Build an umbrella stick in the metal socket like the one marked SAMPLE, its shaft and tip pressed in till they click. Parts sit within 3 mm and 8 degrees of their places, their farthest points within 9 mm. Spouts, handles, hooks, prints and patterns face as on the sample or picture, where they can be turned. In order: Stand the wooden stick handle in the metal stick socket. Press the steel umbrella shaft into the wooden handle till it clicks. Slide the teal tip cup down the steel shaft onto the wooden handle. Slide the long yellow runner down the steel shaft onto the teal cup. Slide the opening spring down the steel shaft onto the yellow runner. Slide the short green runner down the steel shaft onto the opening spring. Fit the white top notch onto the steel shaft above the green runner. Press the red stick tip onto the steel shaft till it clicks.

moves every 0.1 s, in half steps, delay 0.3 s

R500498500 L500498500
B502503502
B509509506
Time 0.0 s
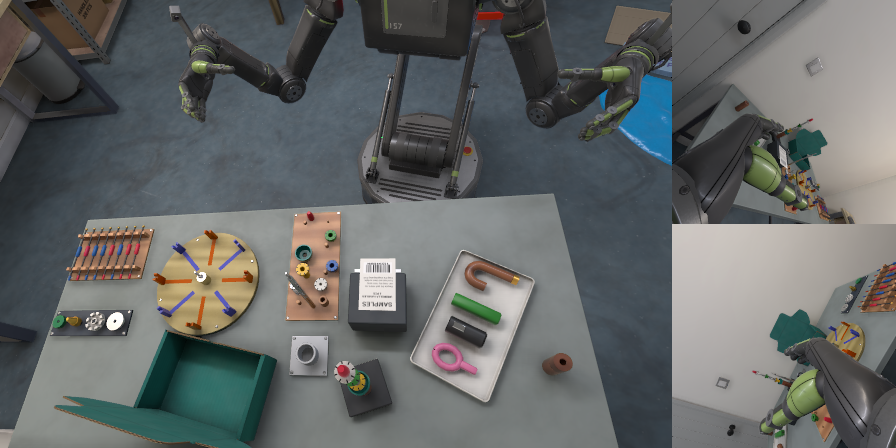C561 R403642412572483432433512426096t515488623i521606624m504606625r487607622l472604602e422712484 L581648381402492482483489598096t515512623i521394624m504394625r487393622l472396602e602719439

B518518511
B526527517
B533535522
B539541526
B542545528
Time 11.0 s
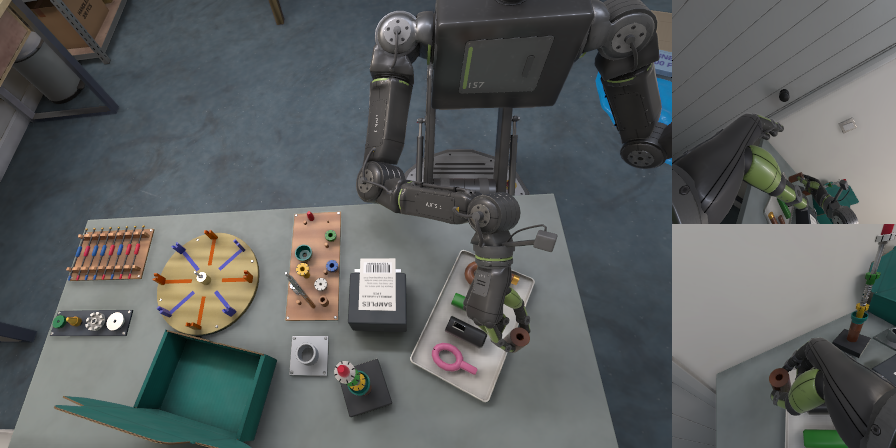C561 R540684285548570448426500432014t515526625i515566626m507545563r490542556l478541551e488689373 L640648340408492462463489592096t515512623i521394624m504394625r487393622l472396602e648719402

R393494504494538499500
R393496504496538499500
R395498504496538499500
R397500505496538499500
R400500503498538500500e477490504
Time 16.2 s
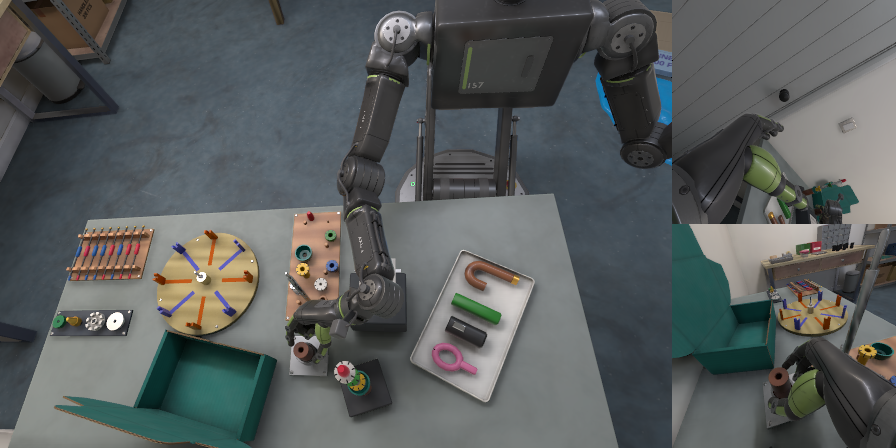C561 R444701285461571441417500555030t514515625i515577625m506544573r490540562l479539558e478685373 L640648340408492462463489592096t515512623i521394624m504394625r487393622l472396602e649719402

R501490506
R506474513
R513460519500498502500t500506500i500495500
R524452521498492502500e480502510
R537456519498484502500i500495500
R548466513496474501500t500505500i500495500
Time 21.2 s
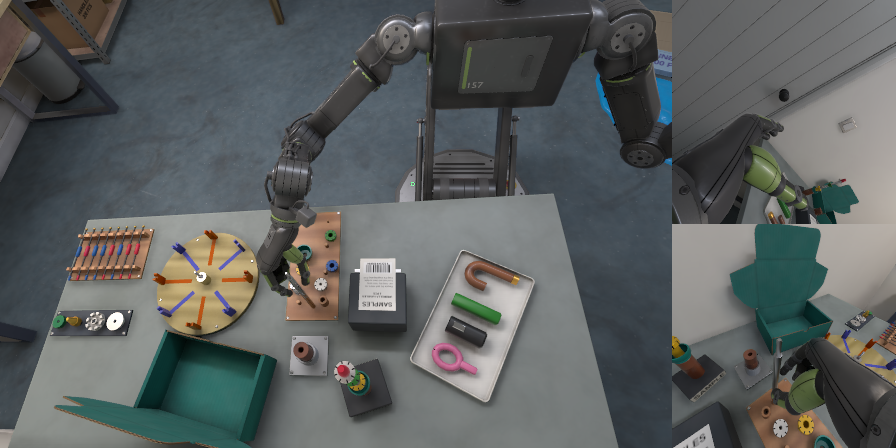C561 R444685313527587458415501448011t515529624i515566626m506544574r490540566l479539559e443690407 L640648340408492462463489592096t515512623i521394624m504394625r487393622l472396602e649719402

Rt500504500i501494500
Rt500504500i501494500
Rt500504500i501494500
Rt500502500
Rt500504499i500495498m500500499
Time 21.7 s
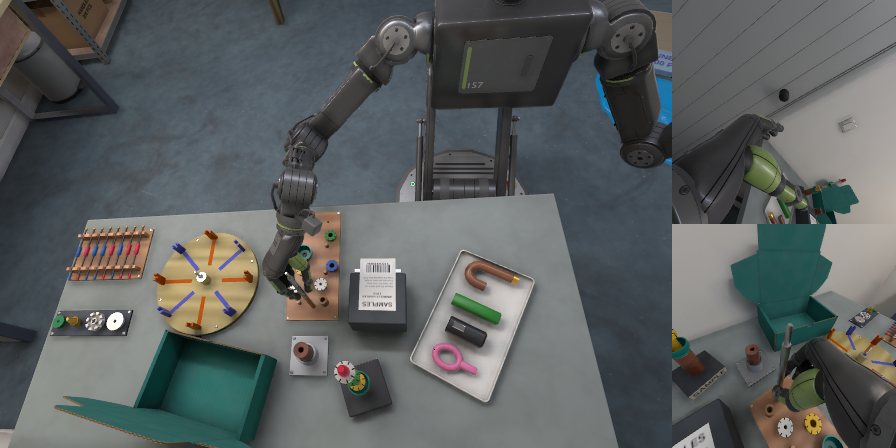C561 R445689312527587458415501448002t515533624i516558626m506544574r490540566l479539559e444692408 L640648340408492462463489592096t515512623i521394624m504394625r487393622l472396602e649719402

R500498500t501507498i501493497m500500497r500500497l500500498
Rt501508497l501500497
R500494500t501511497i502490497m500500497r500500497
R500476500t501513496i502487496m500500497r500500497l501501497
R500456500m500500497r500500497
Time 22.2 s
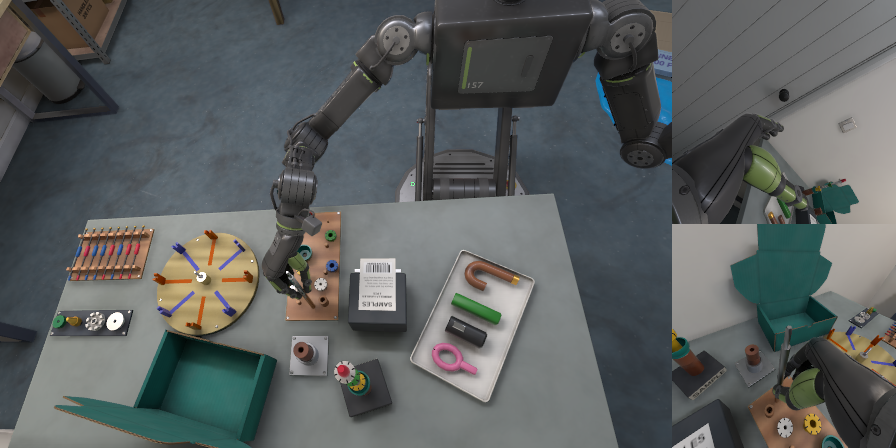C561 R445689312527587458415501448000t515535624i516555626m506544572r490540564l479539558e444692408 L640648340408492462463489592096t515512623i521394624m504394625r487393622l472396602e649719402

R501438496m500500497l500500498
R499426484m500500497r500500497l500500498
R498432457m500500497l500500498
R497444432m500500497r500501498l500501498
R495450418
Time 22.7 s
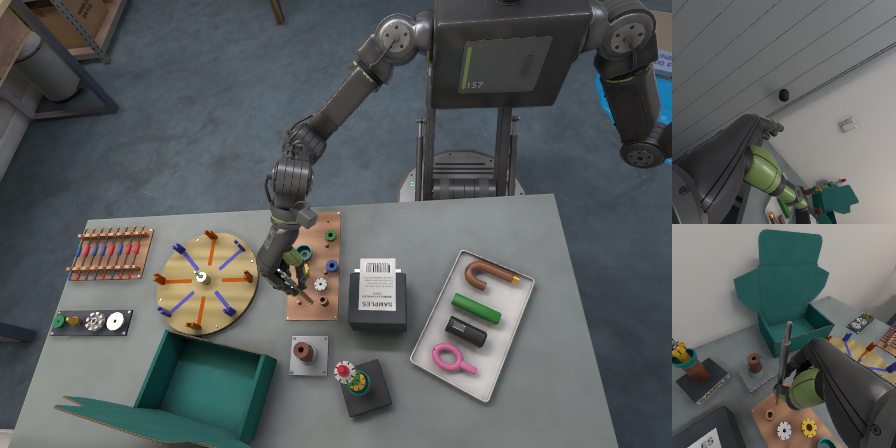C561 R444679311526587458415500448000t514536624i516555626m506544568r490540560l479540554e444688404 L640648340408492462463489592096t515512623i521394624m504394625r487393622l472396602e649719402

R494452413500500502500t502512496m500501497r500501499l500501499
R496466426
R496484446r499501499l500501499
R496508469
R498524487
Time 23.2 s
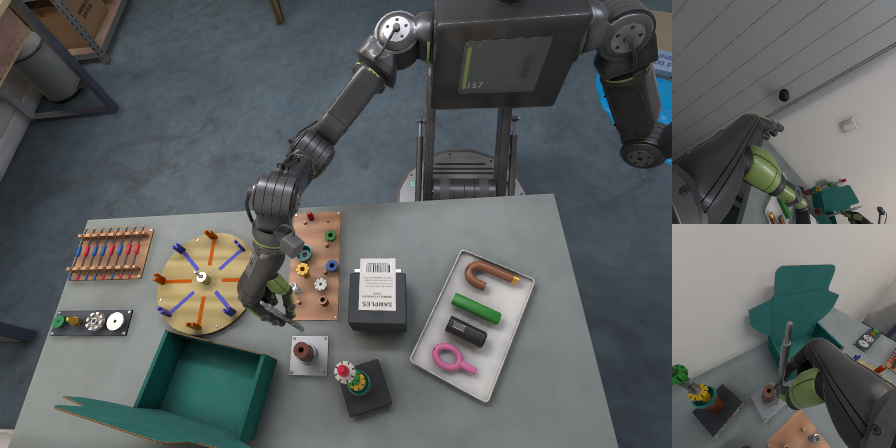C561 R443665291527587458415501447000t514536624i516555626m506545564r490541558l478541552e451674385 L640648340408492462463489592096t515512623i521394624m504394625r487393622l472396602e649719402

R498520498r500501499
R498506500498500500500
R500498502
hold
hold
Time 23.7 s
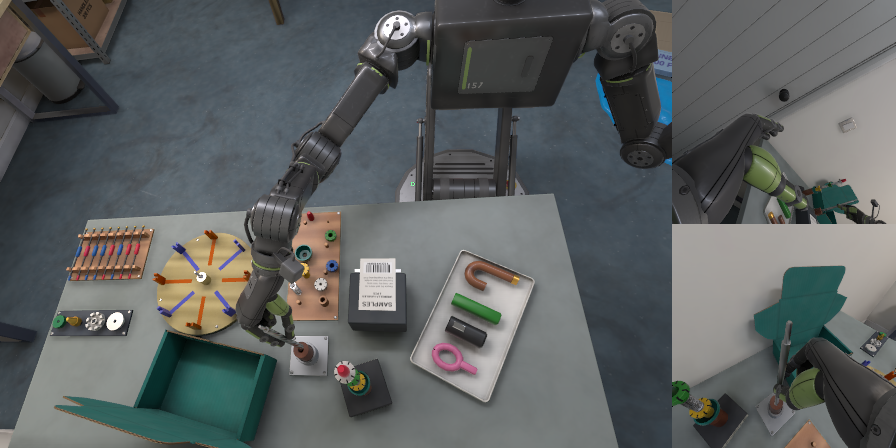C561 R443668285526587458415500448000t515536624i516555626m506545563r490542556l478542551e456671381 L640648340408492462463489592096t515512623i521394624m504394625r487393622l472396602e649719402

R499502504495500503500
R499506504493500505500
R499506504495500503500
R500506502498500502500
R500510502
R500512502
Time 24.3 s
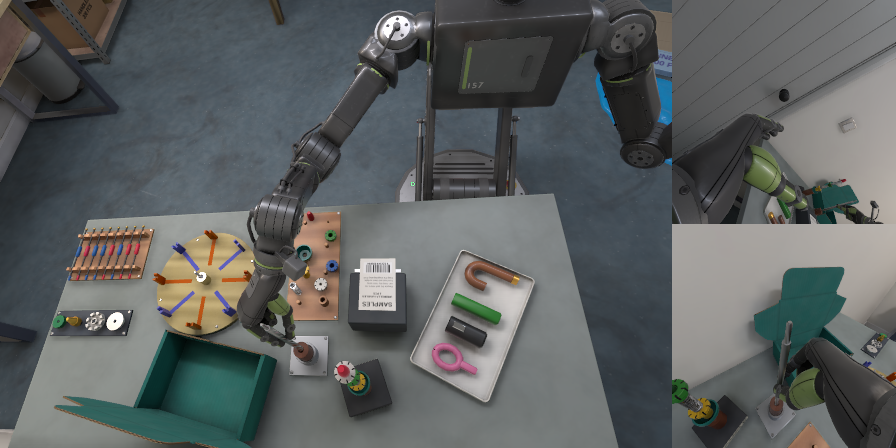C561 R443669285525586455415497448000t515536624i516555626m506545563r490542556l478542551e455673382 L640648340408492462463489592096t515512623i521394624m504394625r487393622l472396602e649719402

hold
R502500502
hold
hold
R500506502t503514496i503484494r500501500e495500505
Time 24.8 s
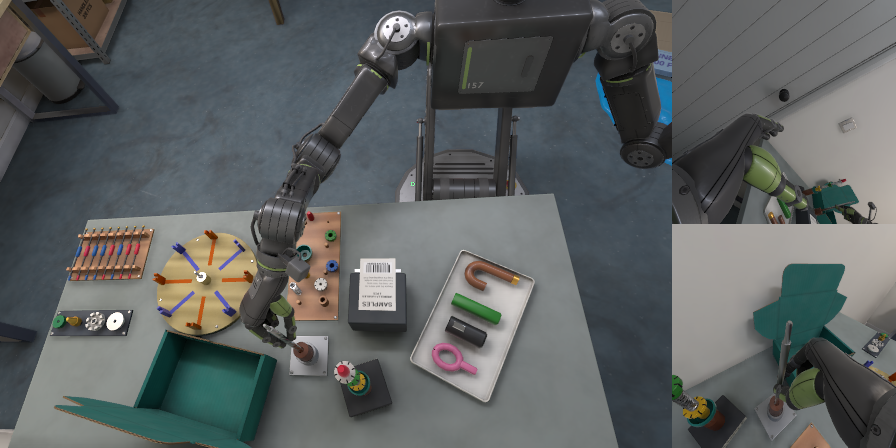C561 R442672285524586455415496448000t515536624i516555626m506545563r490542556l478542551e454675383 L640648340408492462463489592096t515512623i521394624m504394625r487393622l472396602e649719402

R500514502t504522492i504477490
R500518502t505524490i505475488
R500516502t504525490i504475488
R500514502
R500514502
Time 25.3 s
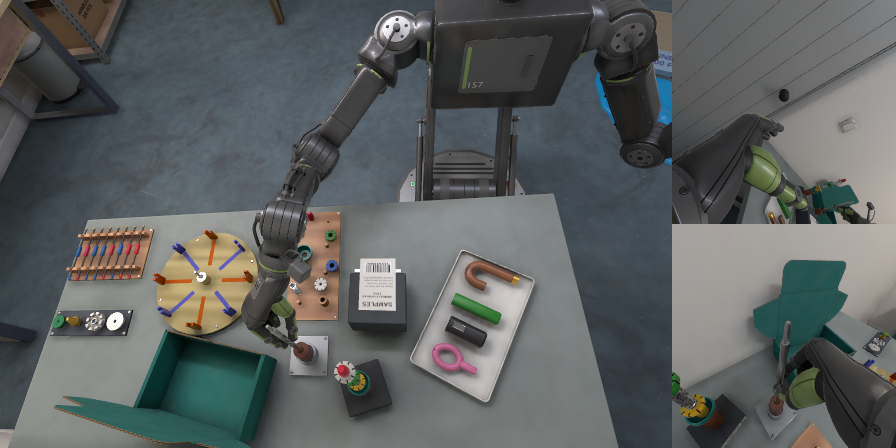C561 R443674285524586455415496448000t515536624i517554626m506545563r490543556l478542551e454676384 L640648340408492462463489592096t515512623i521394624m504394625r487393622l472396602e648719402

R500514502
R500520502
R500524502
R500528500
R500528500
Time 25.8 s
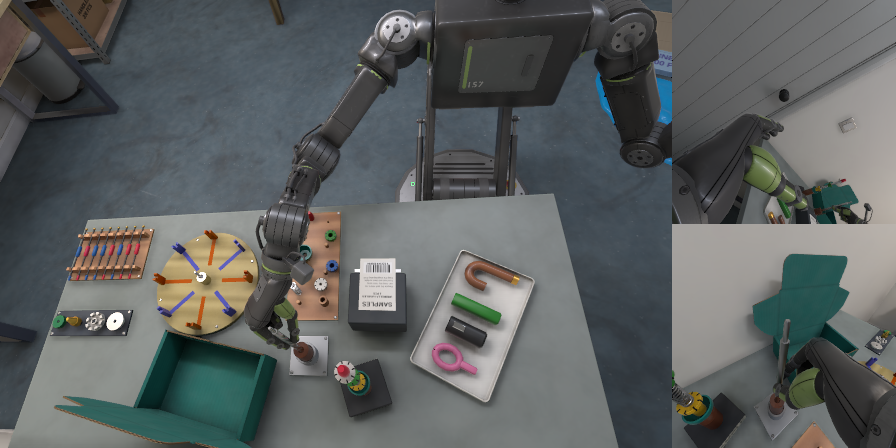C561 R443676285524585454415496448000t516536624i517554626m506545563r490543556l478542551e454678385 L640648340408492462463489592096t515512623i521394624m504394625r487393622l472396602e648719402

hold
hold
R500514498t501523491i504476489
R500500498t501521492i504478490
R500492498t501519493i503480491
R500484500t502518494i503481492
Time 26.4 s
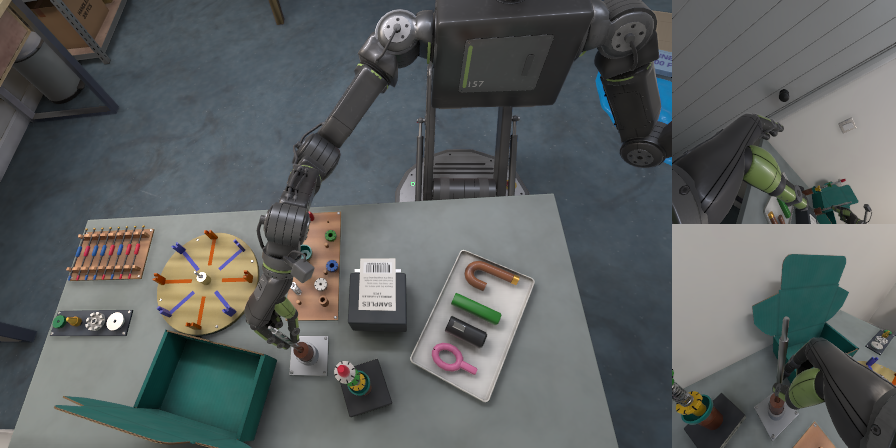C561 R443677286524585453415495448000t517536624i517555626m506545563r490543556l478542551e453679386 L641648341408492462463489592096t515512623i521394624m504394625r487393622l472396602e648719402

R502484502t503517494
Ri500482492
Rt504514495i493483492
Rt505513496i491482492
Rt505510497i492486494
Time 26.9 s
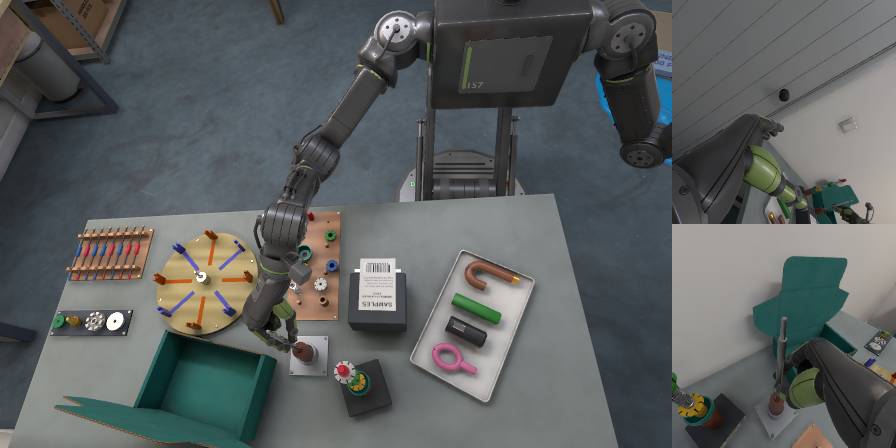C561 R443675285524586455415497448000t514538624i527553626m506545563r490543556l478542551e454677384 L640648340408492462463489592096t515512623i521394624m504394625r487393622l472396602e648719402

R500504502t502503499i496494498
R500510502t501499500i504499500
R500508502t501498499i506501499
Rt500496500i504503499
R500498502t500488500i499515499m500499505r500499502l501498502
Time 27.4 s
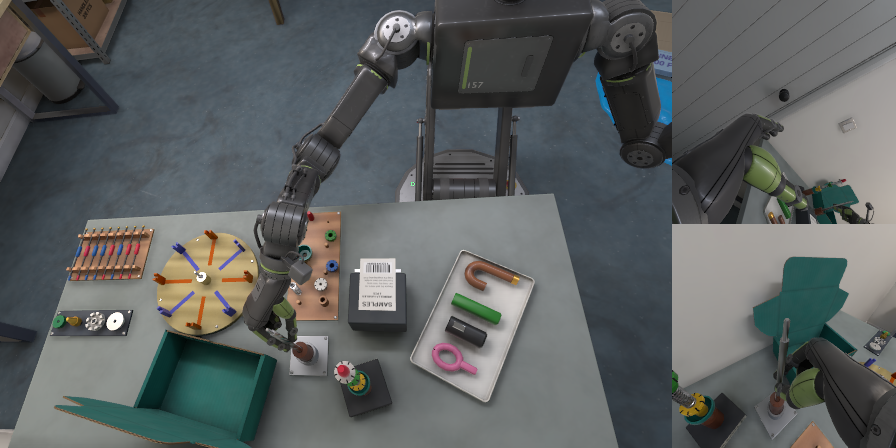C561 R443675285524586455415497448000t513538624i523554626m506545563r490543556l478542551e454677384 L640648340408492462463489592096t515512623i521394624m504394625r487393622l472396602e648719402

Rt501488501i493514500m500499506r500498506l500499503
Rt501494501i489509500m500500506r500499505l501498506
Rm500500506r500499503
Ri494499500m500500505r500500502l500500503
Ri497499500m500499504r500500502l500500502
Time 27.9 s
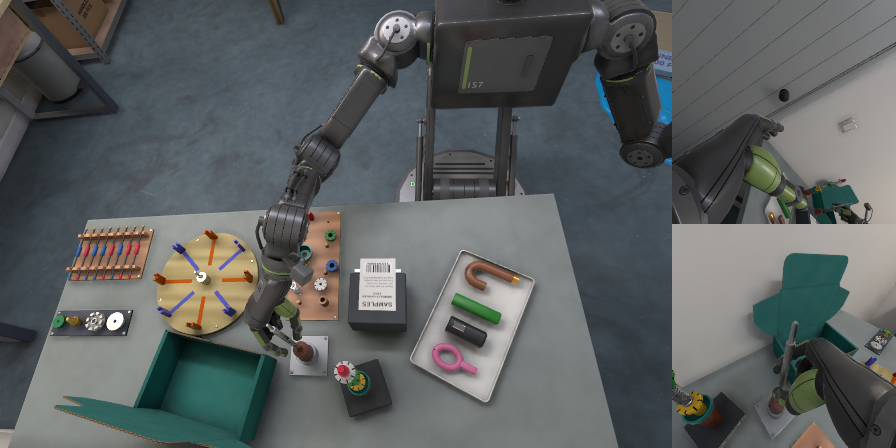C561 R443676285524586455415496448012t514527624i526566626m506544567r490541558l479540553e454678385 L640648340408492462463489592096t515512623i521394624m504394625r487393622l472396602e648719402

Ri498499500m500500502r500500502l500500502
Rr500500502
Rr500500502
hold
hold
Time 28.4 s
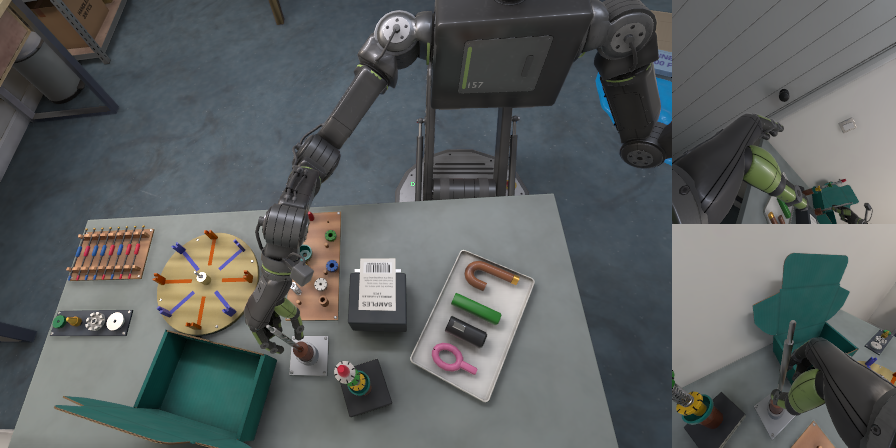C561 R443676285524586455415496448013t515527625i516567626m506543573r490541563l478539558e454678385 L640648340408492462463489592096t515512623i521394624m504394625r487393622l472396602e648719402

Rr500499501
hold
hold
hold
hold
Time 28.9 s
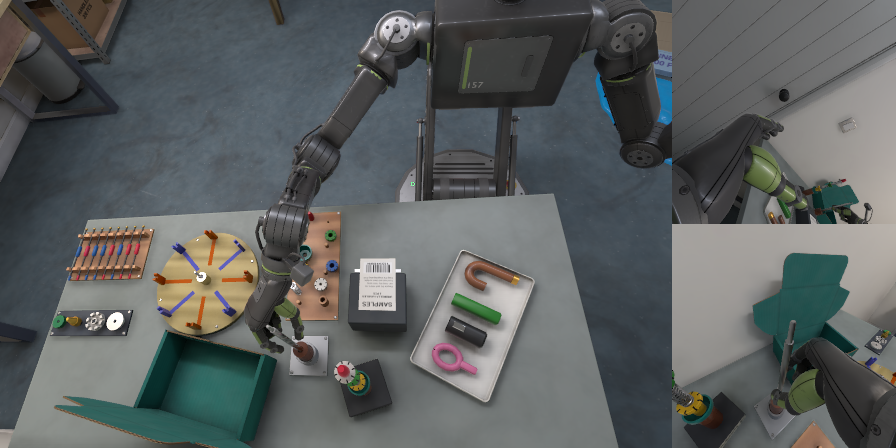C561 R443676285524586455415496448013t515527625i516567626m506544574r490541565l479539559e454678385 L640648340408492462463489592096t515512623i521394624m504394625r487393622l472396602e648719402

hold
hold
hold
hold
hold
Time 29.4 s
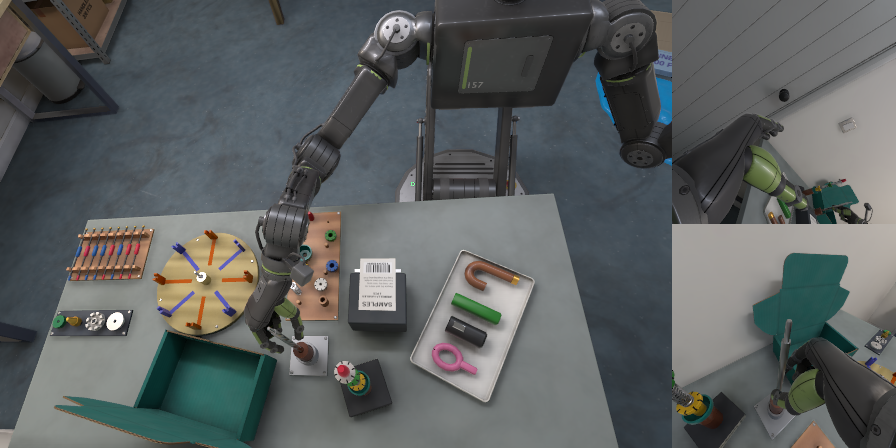C561 R443676285524586455415496448013t515527625i516567626m506544574r490540566l479539559e454678385 L640648340408492462463489592096t515512623i521394624m504394625r487393622l472396602e648719402

hold
hold
R490490519t500491500i499509500
R479480537t500484500i499517500
R469476555t500485500
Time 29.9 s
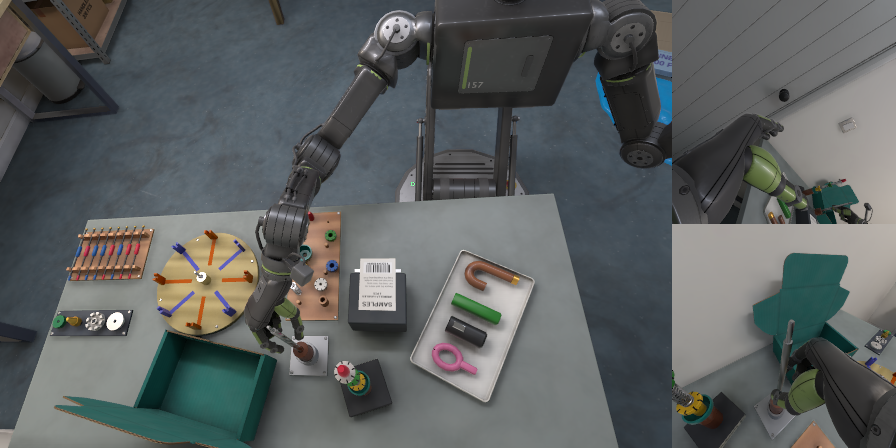C561 R443676285524586455415496448013t515527625i516567626m506544574r490540566l479539559e454678385 L640648340408492462463489592096t515512623i521394624m504394625r487393622l472396602e648719402

R468482569498498498500
R476504583496496497500
R484528593497494495500e452538593
R492546596497492493500
R496552597495490493500
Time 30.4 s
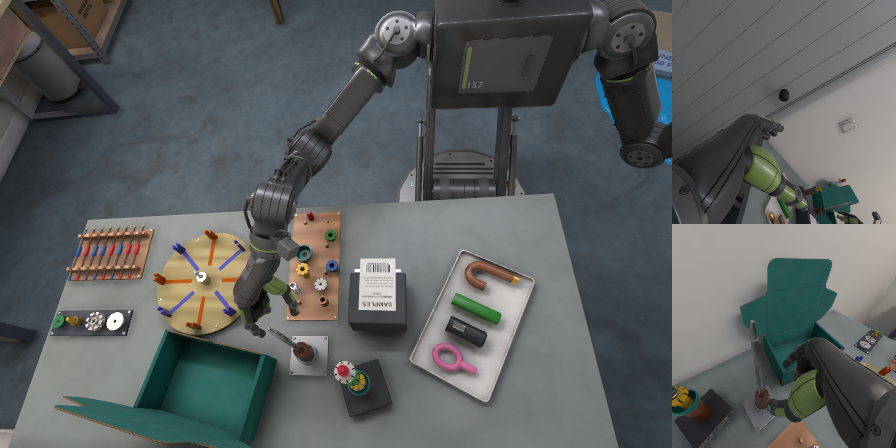C561 R437673296525585454415496447037t515512625i515583626m506544574r490540566l479539559e448680392 L640648340408492462463489592096t515512623i521394624m504394625r487393622l472396602e648719402

R498552597495490493500
R498554597495492493500
R498554595495490493500
R498554593495490493500e520548606
R500558586497492493500
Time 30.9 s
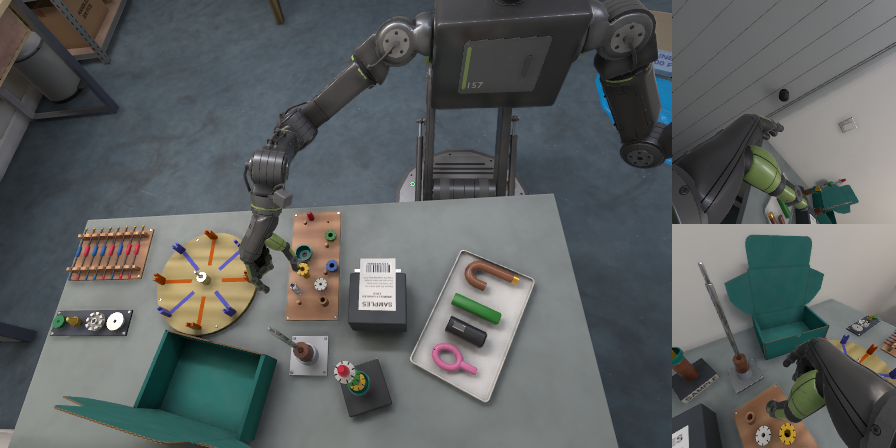C561 R435684321532582453419498441038t515510625i515584626m506544574r490540566l479539559e437690421 L640648340408492462463489592096t515512623i521394624m504394625r487393622l472396602e649719402

R503562572497494495500
R506556542498496498500
R508544514500498498500
R506524499
hold
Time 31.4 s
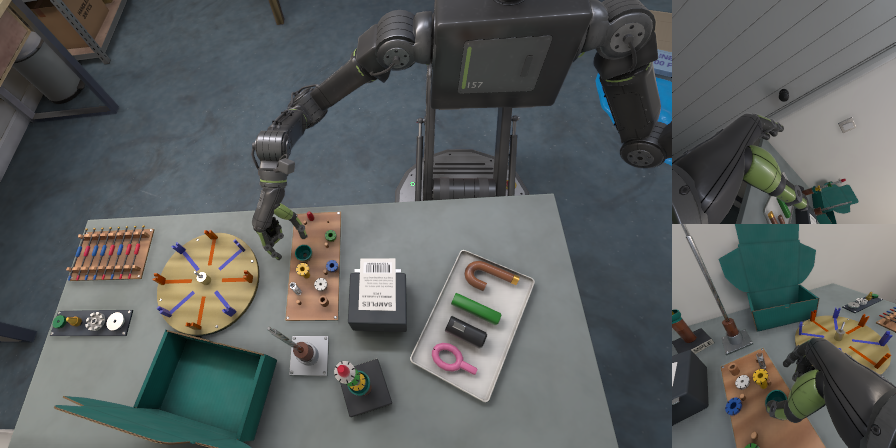C561 R436699344540578452424499435038t515510625i515584626m506544574r490540566l479539559e443703448 L640648340408492462463489592096t515512623i521394624m504394625r487393622l472396602e649719402

R500500500
hold
R500500498
R505508495
R508518491t500505500i500497500
R508522489
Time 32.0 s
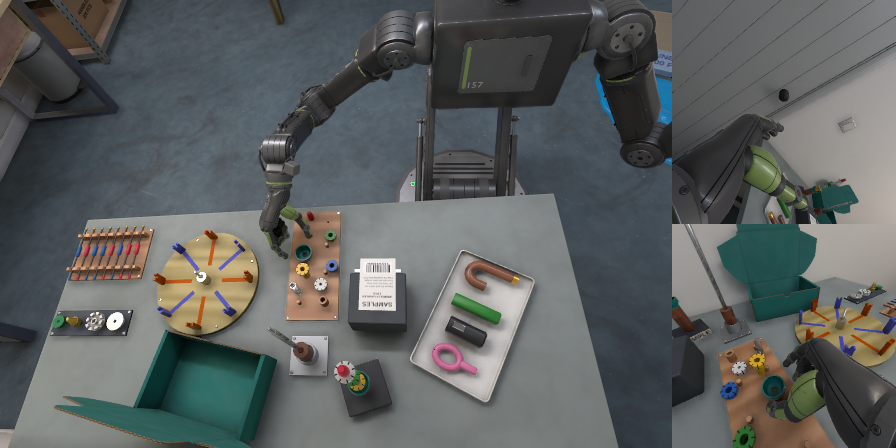C561 R437706346541578453425500434038t515510625i515584626m506544574r490540566l479539559e446706451 L640648340408492462463489592096t515512623i521394624m504394625r487393622l472396602e649719401

R508520489500498500500t500505500i500497500
R508518491t500504500i500495500
R505516493t500503500
R503508496t500503500i500494500
Rt500504500i500494500
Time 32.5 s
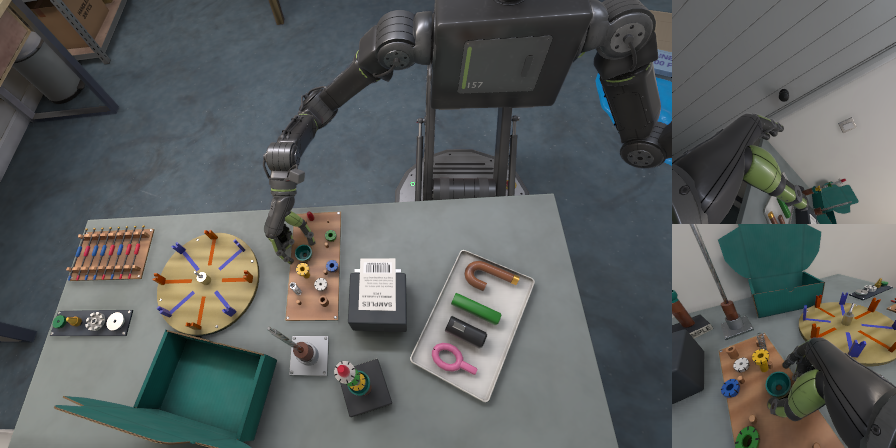C561 R438710344542578453425500434032t515515625i515581626m506544574r490540566l479539559e447708451 L640648340408492462463489592096t515512623i521394624m504394625r487393622l472396602e649719402

Rt500504500i500493500
Rt500505500i500493500
Rt500501499i500497499
Rt501506499i501493499m500500499r500500499l500500499
Rt501508498i501492498m500500497r500500497l500500497
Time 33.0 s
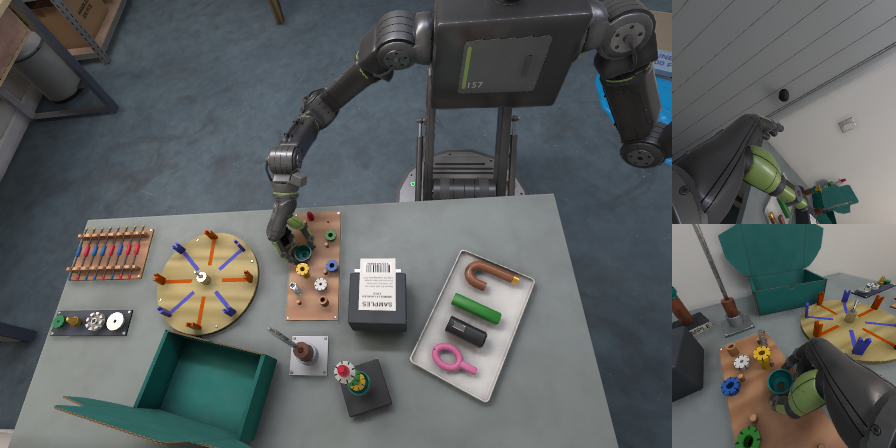C561 R439712343542578453425500434024t515519625i515573626m506544574r490540566l479539559e448709451 L640648340408492462463489592096t515512623i521394624m504394625r487393622l472396602e649719402

Rt501509499l501500497
Ri501492499m500500497r500500497
Rm500500497r500500497l501501498
Rm500500497l500500498
R500500498i501491498m500500497r500500497l500500498
Rm500500497l500500498
hold
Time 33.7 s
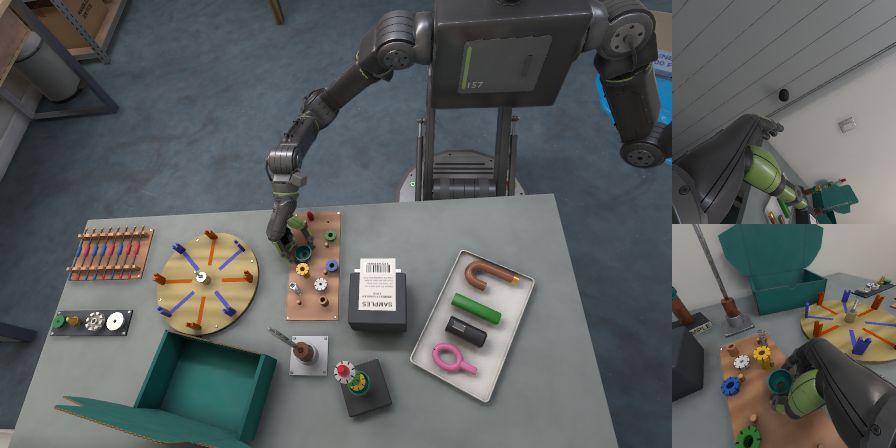C561 R439712343542578453425500434022t515520624i515572626m506544570r490540562l479540556e448709451 L640648340408492462463489592096t515512623i521394624m504394625r487393622l472396602e649719402

Rm500501497r500501498l500501499
hold
R500488500
R500468500r499501499l500501499
R500448492
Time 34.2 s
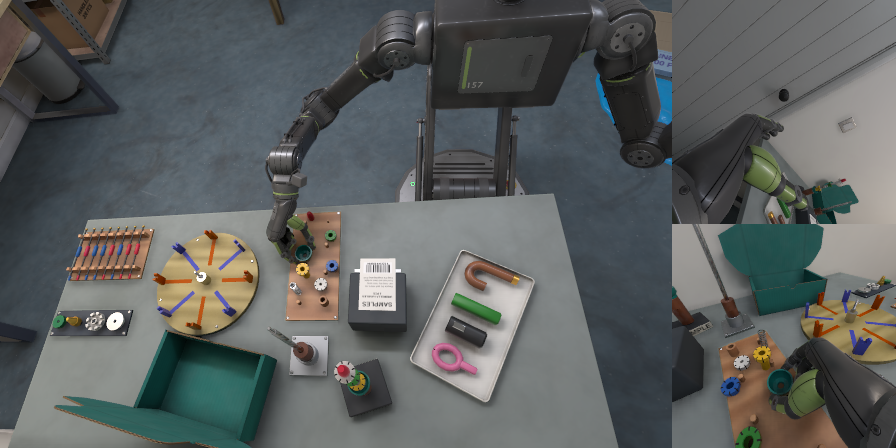C561 R439712343542578453425500434023t515520625i515571626m506544565r490540559l479540553e448709451 L640648340408492462463489592096t515512623i521394624m504394625r487393622l472396602e649719402

R499438482500502500500
R500426467
R500414455
R500406445500502500500
R501406439
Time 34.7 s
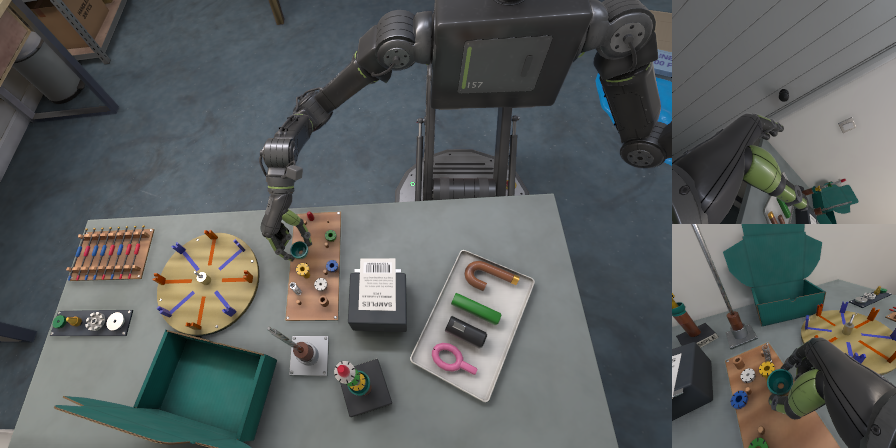C561 R439701340541578453425500434023t515520625i515571626m506545564r490541557l478542552e444705446 L640648340408492462463489592096t515512623i521394624m504394625r487393622l472396602e649719402

R501408433500502500500
R499412429500504500500
R500416425
R501420421498504500500
R503420423
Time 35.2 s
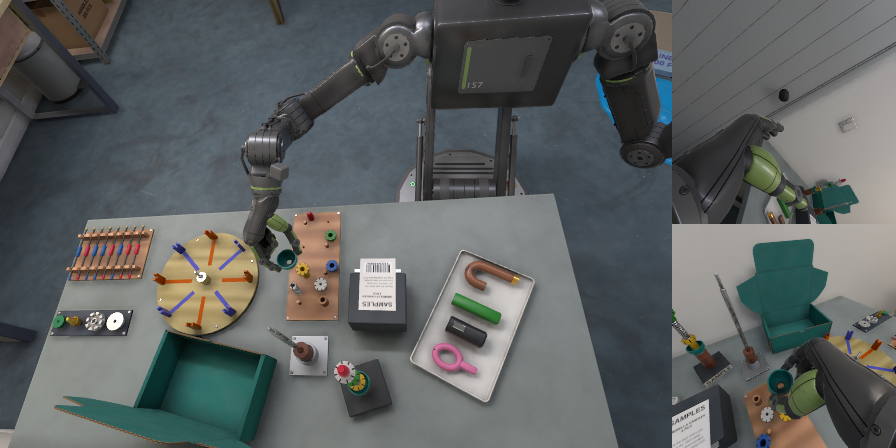C561 R439677325540578453423500436023t515520625i515571626m506545564r490541557l478542552e435689426 L640648340408492462463489592096t515512623i521394624m504394625r487393622l472396602e649719402

R504422427498502502500
R502426435498504502500
R501430443
R502436449
R501440453500502502500
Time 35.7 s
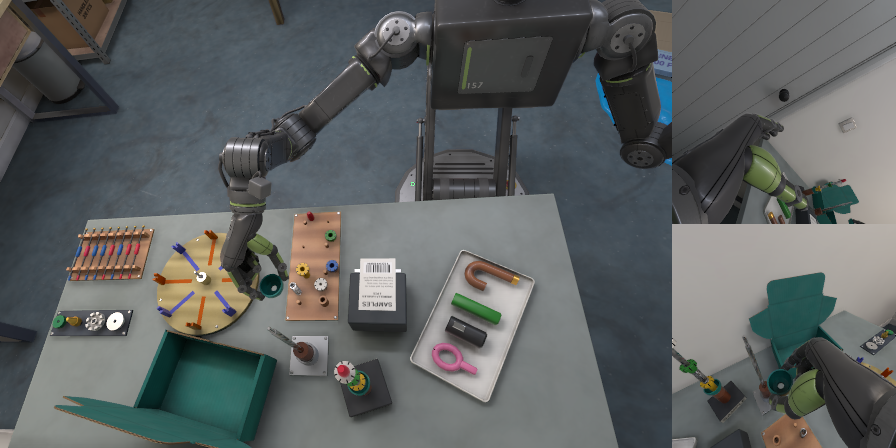C561 R438657304539578451421501438023t515520625i515571626m506545564r490541557l478542552e440675400 L640648340408492462463489592096t515512623i521394624m504394625r487393622l472396602e649719402

R501450462
R501462474498502500500
R501478486498502500500
R499490496
hold
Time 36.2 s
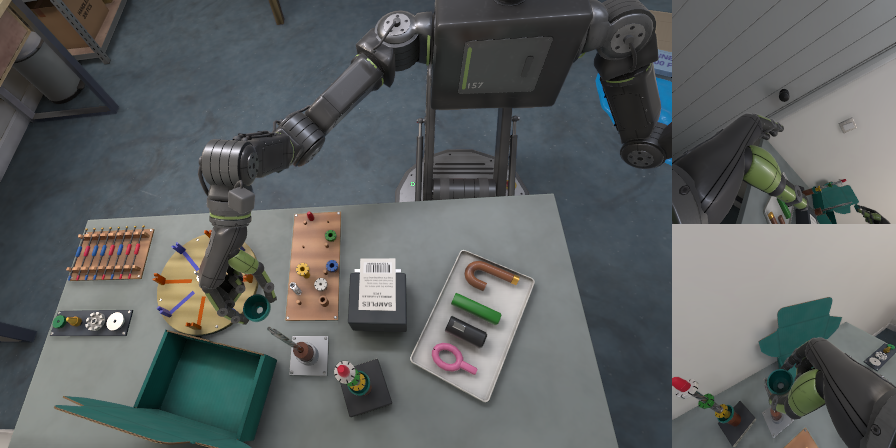C561 R438642292538579451420501440023t515520625i515571626m506545564r490541557l478542552e449659385 L640648340408492462463489592096t515512623i521394624m504394625r487393622l472396602e649719402

hold
hold
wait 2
R501496506
hold
hold
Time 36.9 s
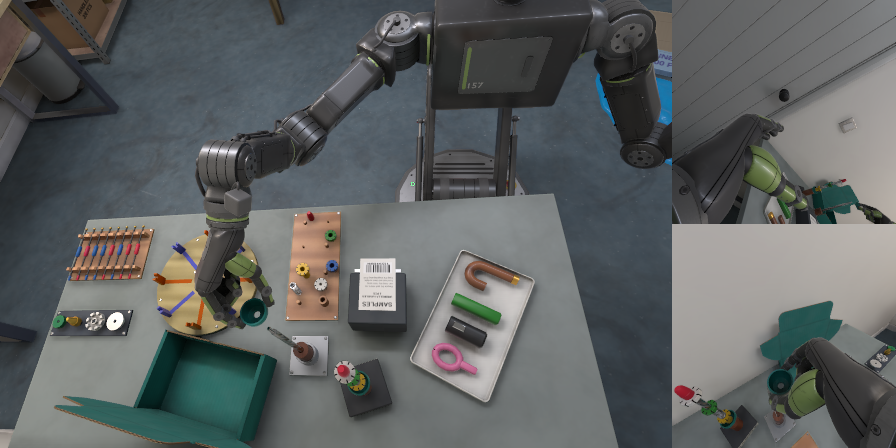C561 R438640290537578450420500440023t515520625i515571626m506545564r490541557l478542552e450656383 L640648340408492462463489592096t515512623i521394624m504394625r487393622l472396602e649719402

hold
R510498490
R519500477
R521502476
R516502483
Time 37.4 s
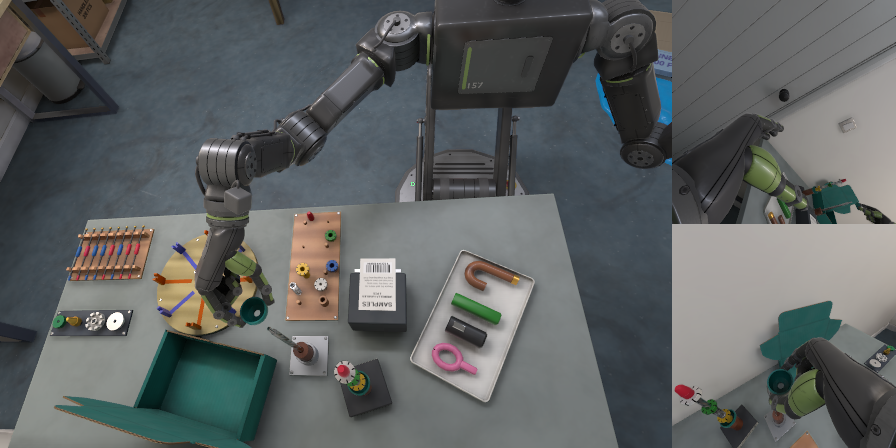C561 R438640290537578450420500440023t515520625i515571626m506545564r490541557l478542552e450657383 L640648340408492462463489592096t515512623i521394624m504394625r487393622l472396602e649719402

R508504491
R502506498
R500510502
R500514502
R500520502
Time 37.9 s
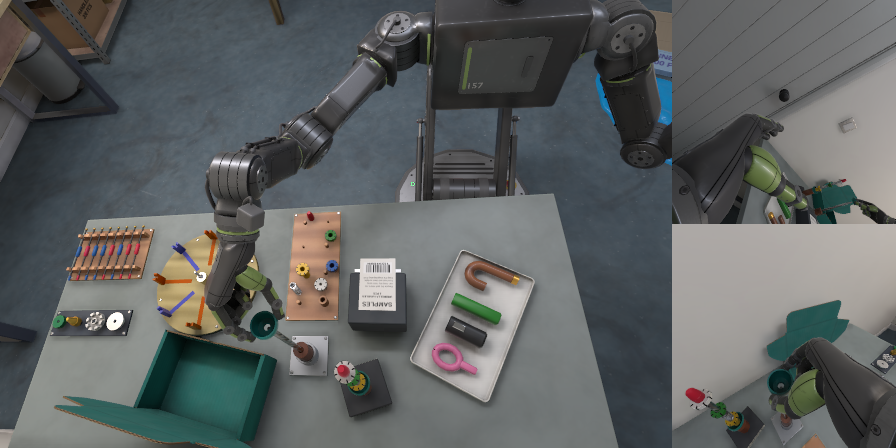C561 R442642285537578450420500440023t515520625i515571626m506545564r490541557l478542552e453656380 L640648340408492462463489592096t515512623i521394624m504394625r487393622l472396602e649719402

R500524502
R499530504
R499536504
R500542502
R500544502
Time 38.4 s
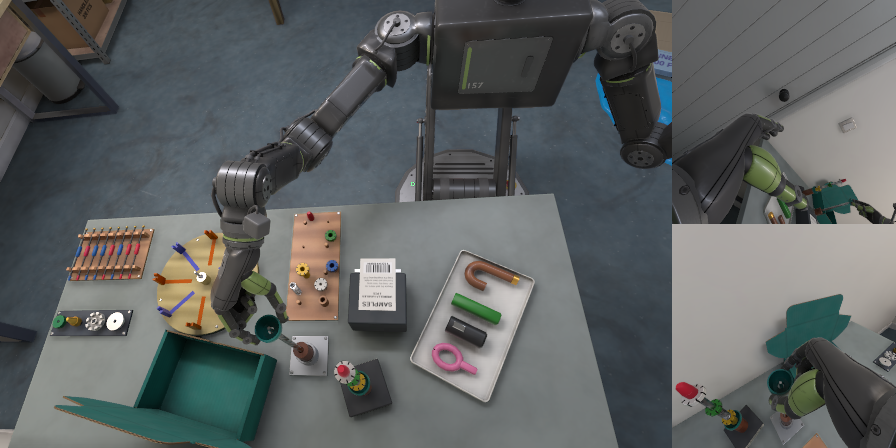C561 R442647285537578450420500440023t515520625i515571626m506545564r490541557l478542552e453660381 L640648340408492462463489592096t515512623i521394624m504394625r487393622l472396602e649719402

R500550502
R500554502
R500562502
R500568502
R502574502e494540523
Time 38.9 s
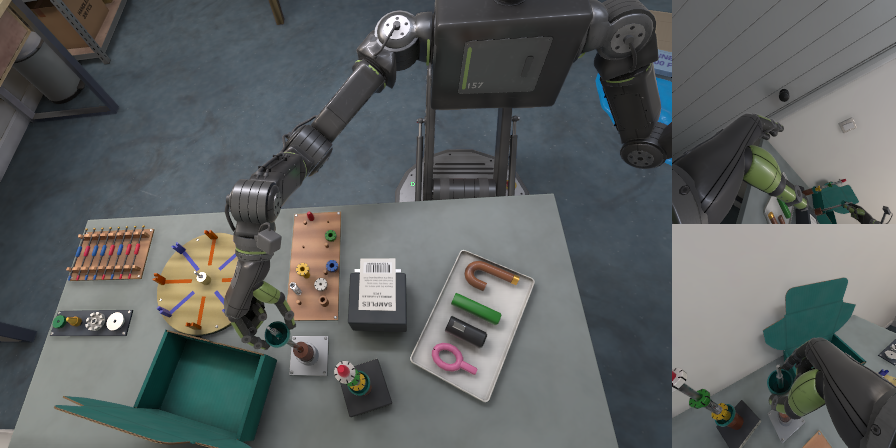C561 R442660285537578450420500440023t515520625i515571626m506545564r490541557l478542552e451669384 L640648340408492462463489592096t515512623i521394624m504394625r487393622l472396602e649719402

R502576502e495540526
R500572502500502500500e498536522
R499564504
R501550504
R502536502
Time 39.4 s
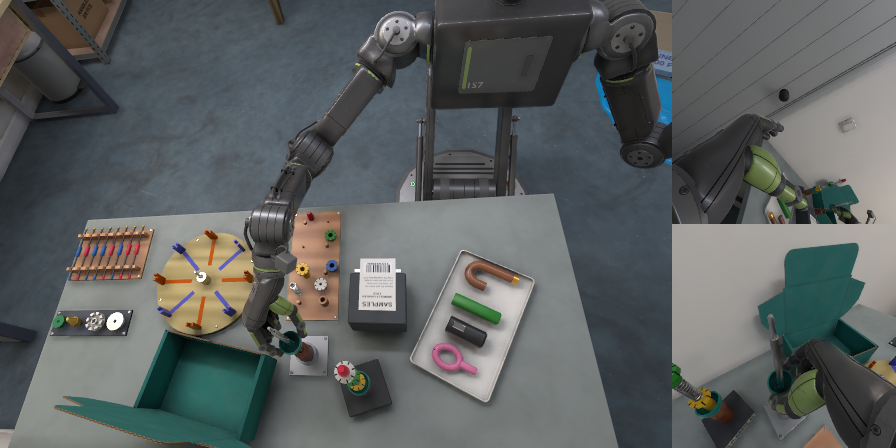C561 R443680285537578450420500440023t515520625i515571626m506545564r490541557l478542552e450680390 L640648340408492462463489592096t515512623i521394624m504394625r487393622l472396602e649719402

R500526502
R500520502
R500512502
hold
hold
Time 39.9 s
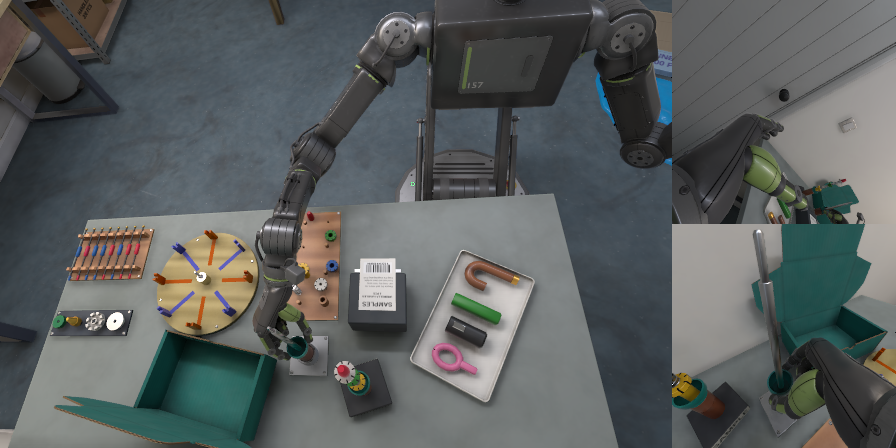C561 R442692285537578450419500441023t515520625i515571626m506545564r490541557l478542552e450686394 L640648340408492462463489592096t515512623i521394624m504394625r487393622l472396602e648719402

hold
Rt500504499i500496499
R502498502t500501500i500499500
Rt500498500i500502500
Rt500496500i500504500
R500498502t500490500i500512500m500499502r500500502l500500502
Rm500499505r500498503l500498504
Rt500495500i500507500m500500506r500499506l500499503
Ri500501500m500500506l501498504
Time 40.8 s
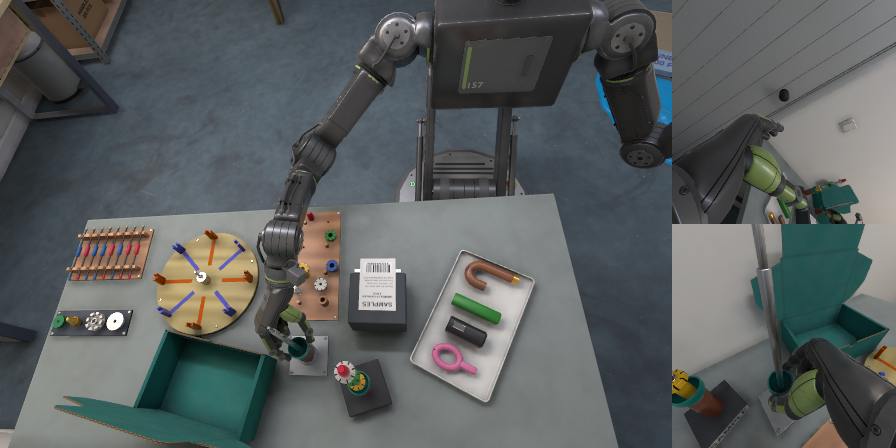C561 R443693285537578450419500441026t515518625i515573626m506545564r490541557l478542552e450687394 L640648340408492462463489592096t515512623i521394624m504394625r487393622l472396602e648719402

R497496504t500501500m500500505l501499504
R489490514t500501500r500500502
R480482531t500505500i500496500m500500503r500500503
R470474549
R468472563500502498500i500496500m500500501
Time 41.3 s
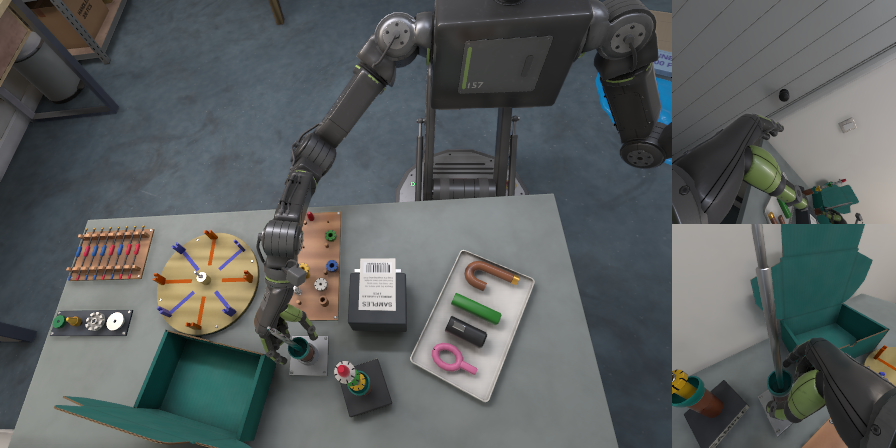C561 R442693285537578450419500441038t515510625i515583626m506544572r490540564l478539557e450687394 L640648340408492462463489592096t515512623i521394624m504394625r487393622l472396602e648719402

R479484579500508498500
R492498594500514500500t500506499i500493499m500500498r500501498l500500499
R503508602498516500500t500501500i500497500m500500499r500500499l501500500
R511514604498518500500i500501500m500499500r501500500l500500501
R513518604500520500500i500503500m500500501r500500501e474502603
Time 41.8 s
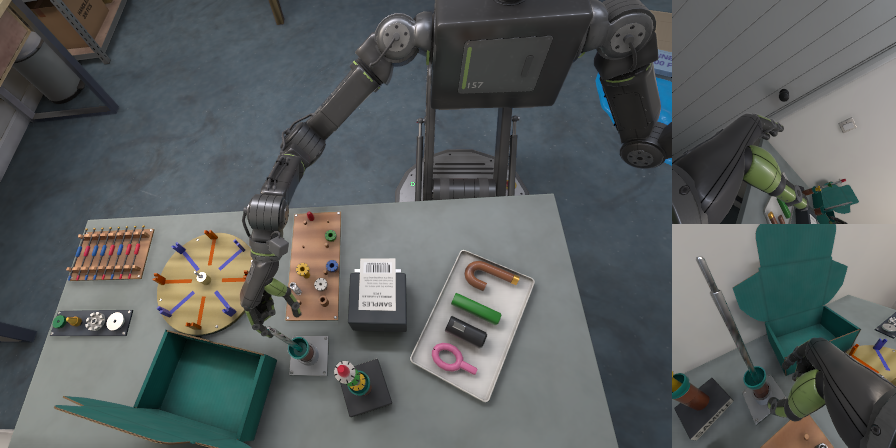C561 R436688299536578449418501443031t515515625i515579626m506544575r490540566l479539559e442688405 L640648340408492462463489592096t515512623i521394624m504394625r487393622l472396602e648719402

R511518600500520500500
R510520583498516498500
R510526563498512498500
R510532532500508500500
R509534506502504500500
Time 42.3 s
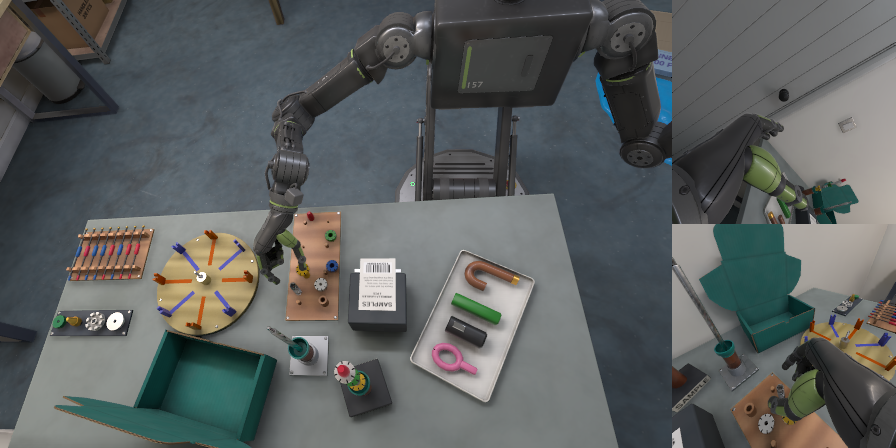C561 R437692326526577442409499458029t515516625i515577625m506544574r490540566l478539560e435690432 L640648340408492462463489592096t515512623i521394624m504394625r487393622l472396602e648719402

R505522497
hold
hold
hold
hold
